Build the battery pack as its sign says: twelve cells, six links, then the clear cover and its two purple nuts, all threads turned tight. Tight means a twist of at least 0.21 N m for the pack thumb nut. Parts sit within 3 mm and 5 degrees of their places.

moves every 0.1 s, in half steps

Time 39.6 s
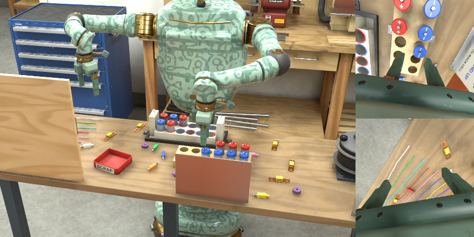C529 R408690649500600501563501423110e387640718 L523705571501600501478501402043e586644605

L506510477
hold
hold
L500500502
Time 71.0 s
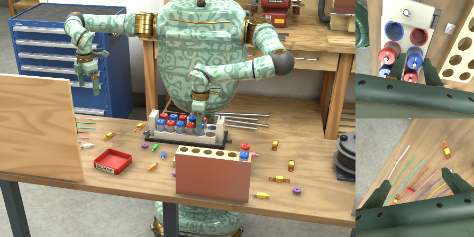C529 R408690649500600501563501423110e387639718 L520715613501600499478499402038e590644606

L502452502
L505428495
L513418482
L528428461
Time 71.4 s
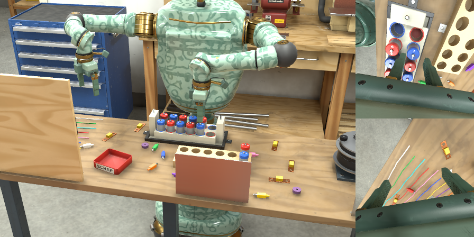C529 R408690649500600501563501423110e387639718 L522702612500600499478499402038e592635606

L550450431
L563476411
L569498402
L571514399500500500505
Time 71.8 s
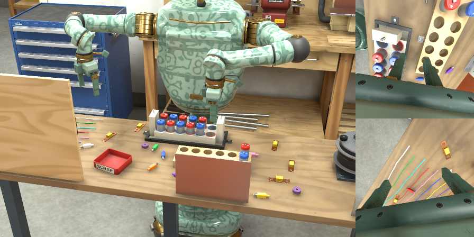C529 R408690649500600501563501423110e387639718 L534696594500600500478500402038e604633609

L571522399
L569530402
L569534402
L561534411
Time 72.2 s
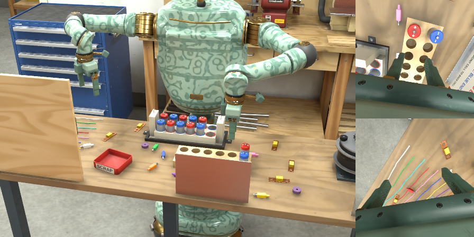C529 R408690649500600501563501423110e387639718 L549701573500600501478501402043e610640610

L549530429
L531522454
L513510480
L503502495500500498500
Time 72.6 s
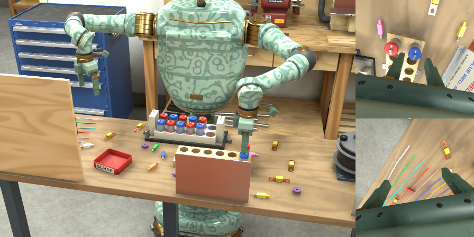C529 R408690649500600501563501423110e387639718 L556706563500600500478500402043e610643610

hold
hold
L498516502
L498534502
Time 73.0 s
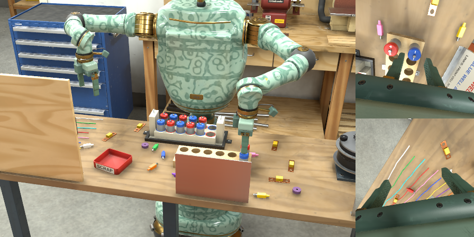C529 R408690649500600501563501423110e387639718 L556707563501600500478501402043e610644610

L498540502
L498534500
L500524500
L502514500498500502460
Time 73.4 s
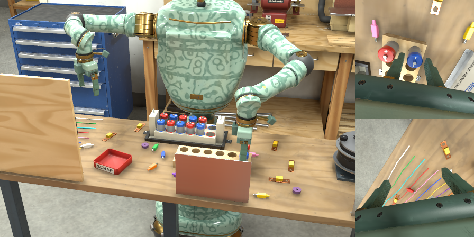C529 R408690649500600501563501423110e387639718 L556715563501600501478501402043e609648610

L502506502498500502460
L502502502500500500469
L500502502
L500496502
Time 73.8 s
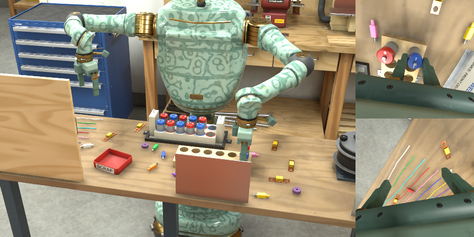C529 R408690649500600501563501423110e387639718 L556715563500600500478500402031e609649610

L500468502
L500434502
L499410506
L495402517
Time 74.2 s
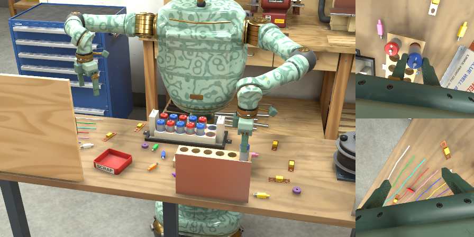C529 R408690649500600501563501423110e387639718 L556704563500600500478500402031e610643611

L482410550
L471422582
L462438605
L458450618
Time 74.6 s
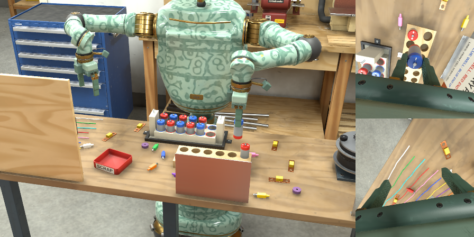C529 R408690649500600501563501423110e387639718 L550687578500600499478499402031e614632612

L457464622
L455472625
L454482627
L455494625
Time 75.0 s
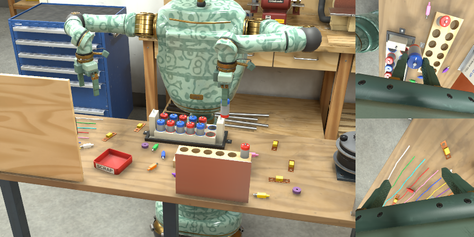C529 R408690649500600501563501423110e387639718 L542681600500600499478499402031e612624613

L458512614
L465532595
L479560560
L492582528
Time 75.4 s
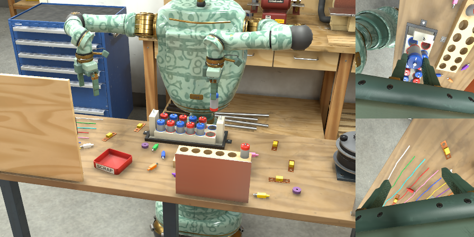C529 R408690649500600501563501423110e387639718 L533688623501600499478499402031e604624610

L497586509
L500576502
L500544502
hold
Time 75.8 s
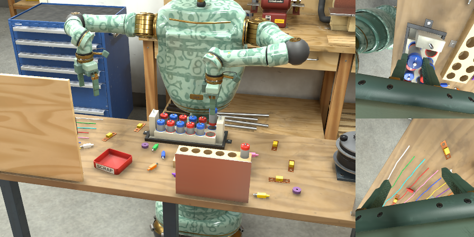C529 R408690649500600501563501423110e387639718 L533703624500600500478500402031e602635608

L500500502
hold
L500500500
L500506500500500498500
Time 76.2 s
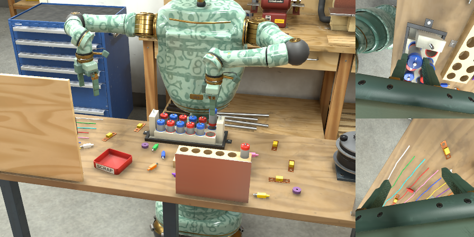C529 R408690649500600501563501423110e387639718 L533704624500600500478500402031e602635608

L498516500498500498500
L498526500
L500532500
L502534500
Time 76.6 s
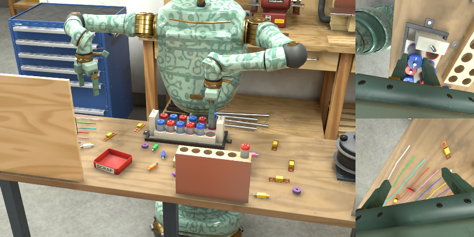C529 R408690649500600501563501423110e387639718 L533709624501600499478499402032e601638608

L500534502
L500524502
L500514500
hold
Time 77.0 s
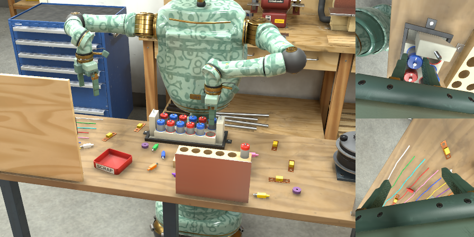C529 R408690649500600501563501423110e387639718 L533715624501600499478499402031e601643608

hold
hold
L500502502500500500510
L500502502500500500507
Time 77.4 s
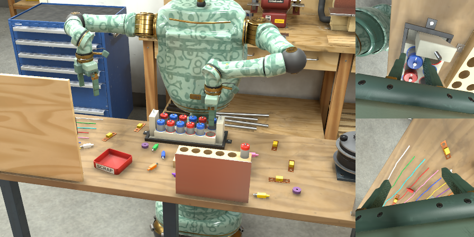C529 R408690649500600501563501423110e387639718 L533715624501600499478499402042e601643608

hold
hold
L500494500
L500472500
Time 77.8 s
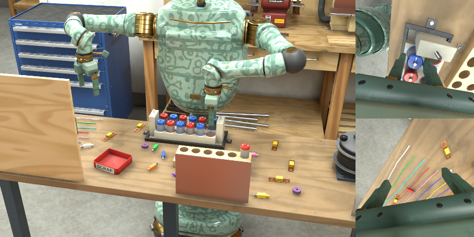C529 R408690649500600501563501423110e387639718 L533714624501600499478499402038e601643608

L502446500
L505426495
L510422486
L522438460
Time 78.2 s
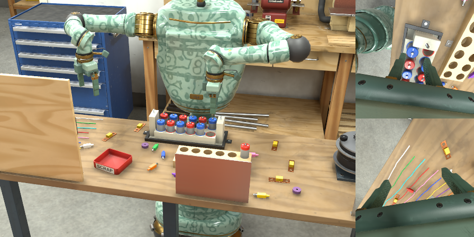C529 R408690649500600501563501423110e387639718 L534699621501600499478499402038e603632609

L536462431
L549486411
L555504402
L557518400500500500500
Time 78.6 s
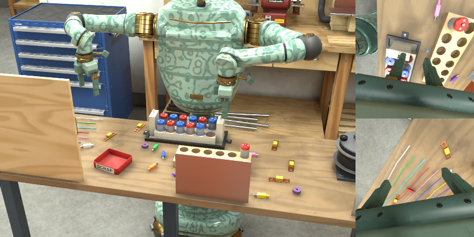C529 R408690649500600501563501423110e387639718 L545697602501600500478500402038e614632613

L555526400500500500505
L555532402
L553534404
L544532422
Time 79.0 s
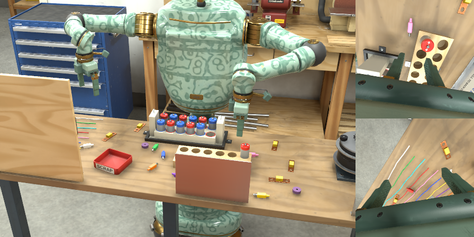C529 R408690649500600501563501423110e387639718 L556703582500600501478501402043e620639615

L531524442
L515514469
hold
L500500500
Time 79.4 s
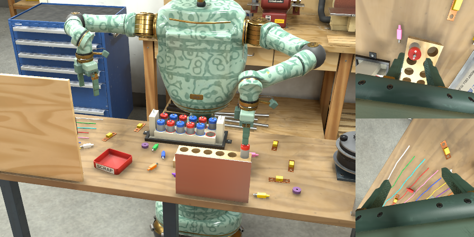C529 R408690649500600501563501423110e387639718 L559706576501600500478501402043e619641615

hold
L500502500
L500516500
L500532502
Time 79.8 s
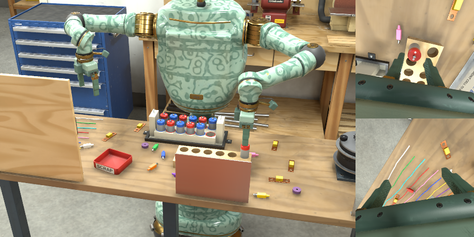C529 R408690649500600501563501423110e387639718 L559708576501600500478500402043e619642615

L500538502
L500536502
L498524500
L500514500500500500460
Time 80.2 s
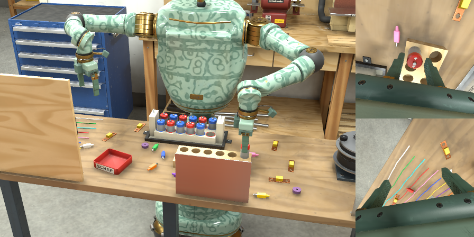C529 R408690649500600501563501423110e387639718 L559715576501600500478500402043e619646614

L500506502500500500460
L500502502500500500469
hold
L500496502
L500470502
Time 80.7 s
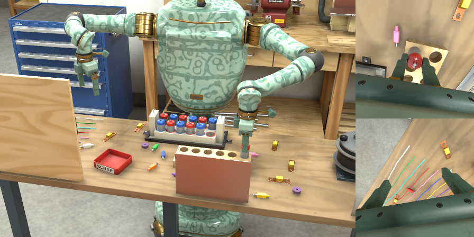C529 R408690649500600501563501423110e387639718 L559715576501600500478500402031e619646614

L500440502
L497428505
L492430513
L472436537
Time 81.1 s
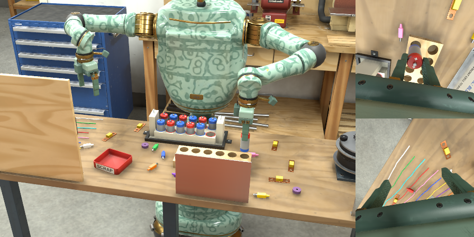C529 R408690649500600501563501423110e387639718 L558702578501600500478500402031e620639615

L451442561
L434446580
L427450591
L424456595
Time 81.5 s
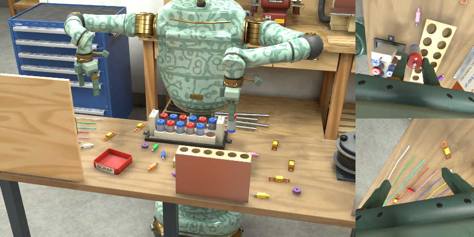C529 R408690649500600501563501423110e387639718 L545690593501600500478500402031e614631613

L424464593
L434482582
L449504563
L473538535
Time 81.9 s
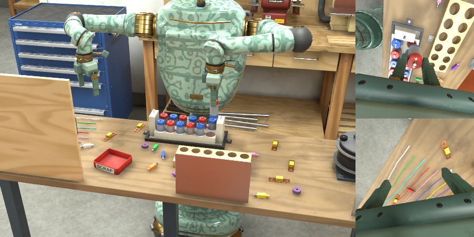C529 R408690649500600501563501423110e387639718 L532686610501600500478500402031e603624610

L490568512
L498580502
L500570500
L500540500
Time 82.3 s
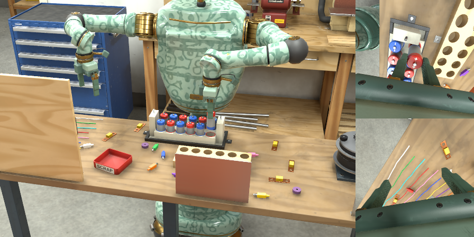C529 R408690649500600501563501423110e387639718 L530702611501600500478500402031e601634608

L500512502
hold
hold
L500508500
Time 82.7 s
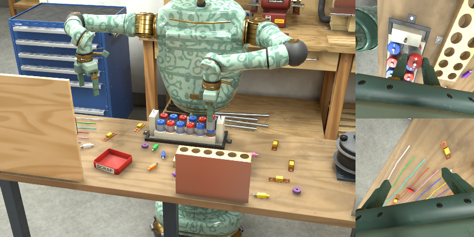C529 R408690649500600501563501423110e387639718 L530704611501600500478500402031e601635608

L500518500498500500500
L500526500
L500532502
L500534500
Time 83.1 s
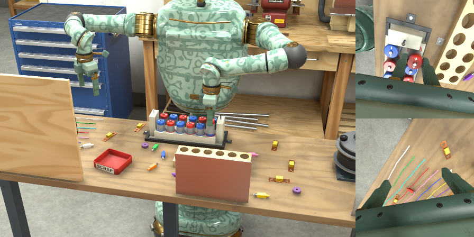C529 R408690649500600501563501423110e387639718 L530709611501600499478499402031e601639607

L500534502
L500524502
L500514502
hold
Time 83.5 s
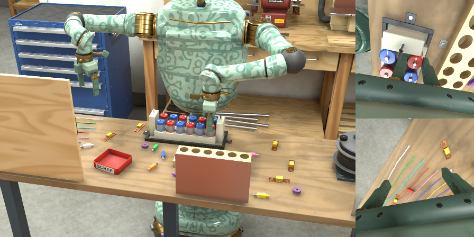C529 R408690649500600501563501423110e387639718 L530715611501600499478499402031e600643607

hold
L502502500
hold
L502502500500500500510
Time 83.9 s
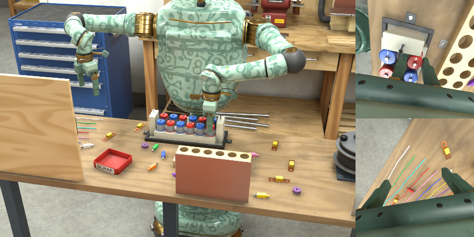C529 R408690649500600501563501423110e387639718 L530715611500600499478499402031e600643607

L500502500500500500507
hold
hold
R496502501500502500460 L502494502
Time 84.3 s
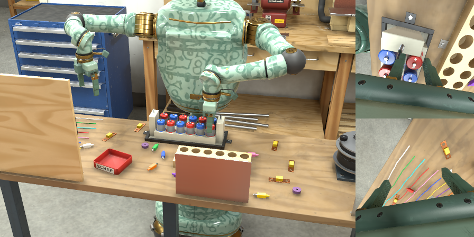C529 R408690649500600501563501422110e387639718 L530715611500600499478499402038e600643607

R472512500500510500460 L502468502
R443526499500520500460 L502438500
R415540498500528500460 L506408501
R396550498500534500461 L519392503
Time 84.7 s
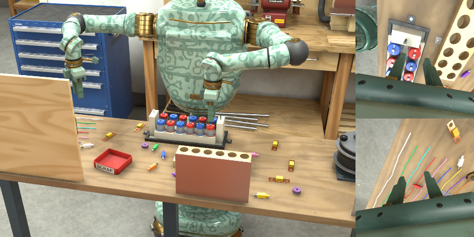C529 R394697649501600501550501413030e387641720 L531700611500600499478499402038e602635608

R388554498498538502500 L547398503
R386554498498538502500 L575418502
R388552498500538502500 L602448502
R388552498500538502500 L616478502
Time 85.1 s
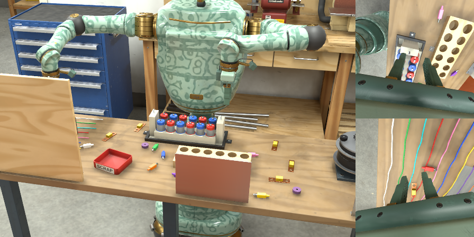C529 R370709648501600502524501403030e387641718 L548685612500600499478499402038e617625615

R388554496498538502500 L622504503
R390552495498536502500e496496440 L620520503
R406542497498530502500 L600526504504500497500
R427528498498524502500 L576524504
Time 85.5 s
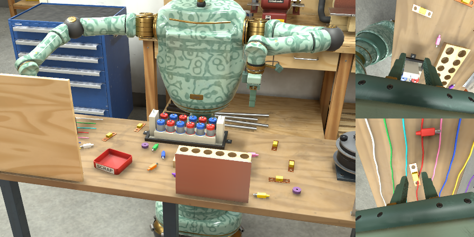C529 R349719648501600501499501400030e386641706 L571689612500600500478500402038e639631630

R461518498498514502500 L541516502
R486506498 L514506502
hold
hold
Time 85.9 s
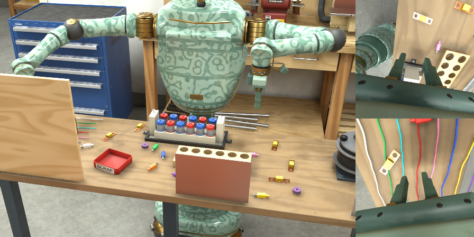C529 R345720647500600500495500400030e387642702 L574690612500600501478501402038e643633634

hold
R508500509500518500500
R513500520502538500500
R521500531502558500500
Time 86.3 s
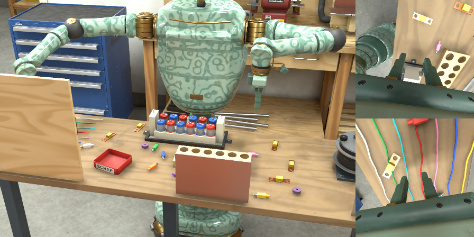C529 R347720650500600501477501403030e386642705 L574690612501600501478501402038e643633634

R525500541500574500500
R527500542500582500500
R527498542500580500500
R522500533500564498500
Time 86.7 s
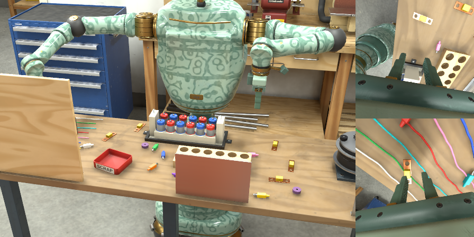C529 R353720659500600501428501431030e387643717 L574690612501600501478501402038e643633634

R516500524500546498500
R508500513500526500500
hold
hold
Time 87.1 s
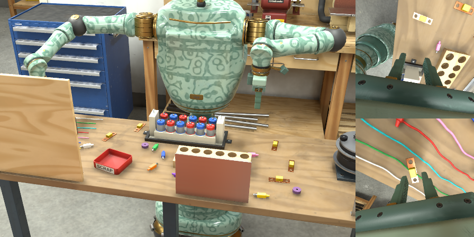C529 R354721661500600501417500444030e387643721 L574690612501600501478501402038e643633634

hold
R505510505500502500500
R508522509500504500500
R507524507
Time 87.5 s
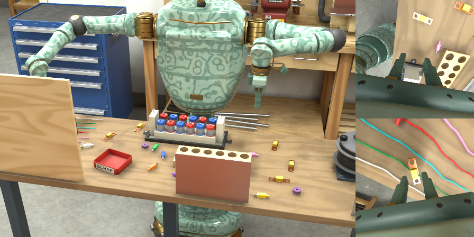C529 R355724662500600501416501445030e387643722 L574690612501600501478501402038e643633634

R502520502
R500520500
R500524502
R500520502
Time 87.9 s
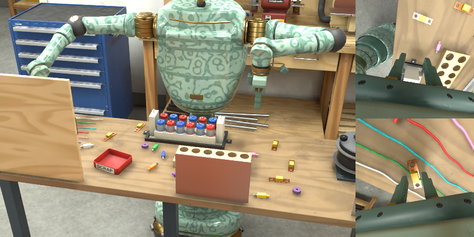C529 R355728662500600501416501445030e387644720 L574690612501600501478501402038e643633634

R500512500500500500470
R500506500
hold
hold
R500496502
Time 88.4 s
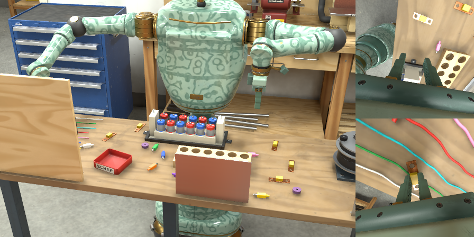C529 R355730662500600501416501445015e387644719 L574690612501600501478501402038e643633634

R500468502
R500436500
R504422499
R512426498502494500500
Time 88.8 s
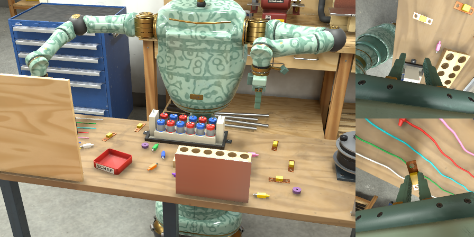C529 R356717662500600501417500445015e387643724 L574690612501600501478501402038e643633634

R541444489502478500500
R574462480500462500500
R601470474500448498500e504504512
R619472471500438498500e502504502
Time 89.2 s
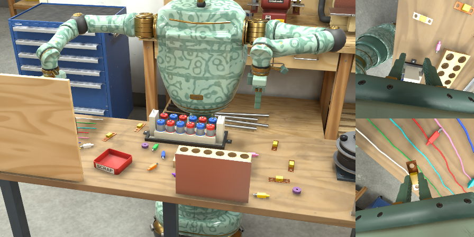C529 R372708658500600501437501422015e388643727 L574690613501600501478501402038e643633634

R624474468500434498500e498500490
R626476466502434498500
R626480468502432498500
R628480467500432498500
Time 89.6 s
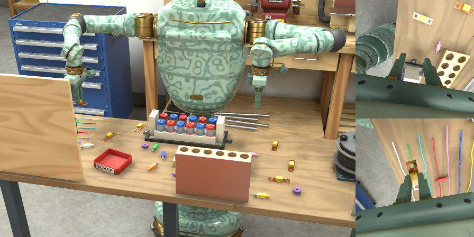C529 R399703651499600501482501402015e387642723 L574690612501600501478501402038e643633634

R628480467500434498500
R628482465500434498500e493478418
R628484465502432498500e497472407
R628482467500432498500e507472395
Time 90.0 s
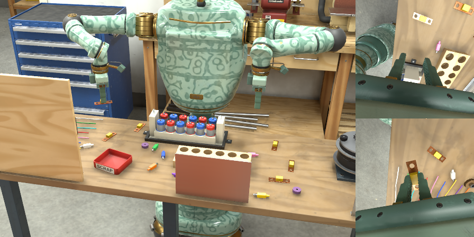C529 R426700644499600501531501405015e386638706 L574690612501600501478501402038e643633634

R628486467500432498500e516472386
R628486467500434498500
R628488467502434498500
R630490467502432498500
